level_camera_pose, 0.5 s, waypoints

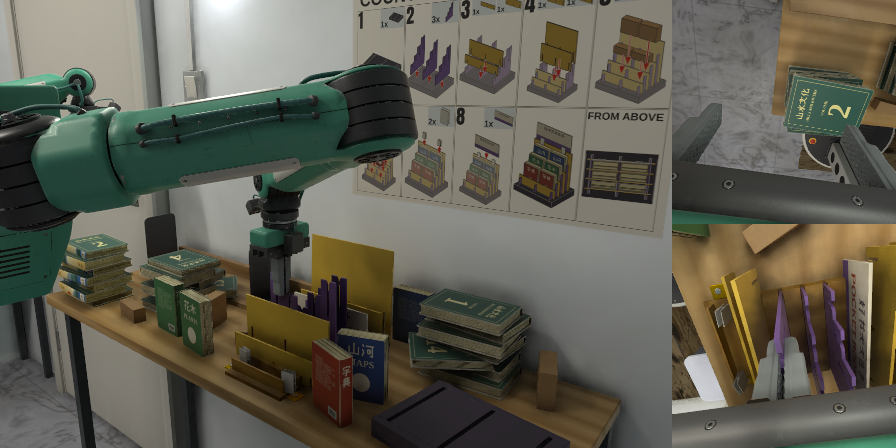R -105 362 979, -1 100 0, 64 0 77, 3. L -637 187 1415, 1 100 1, 73 0 -69, 110. Base. Camera 1283, 0 24 97, 100 1 0
R474590495499600500564500577003 L341547604501600501573500431110 B500500500

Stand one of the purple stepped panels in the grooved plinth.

R474583495499600500564500577000
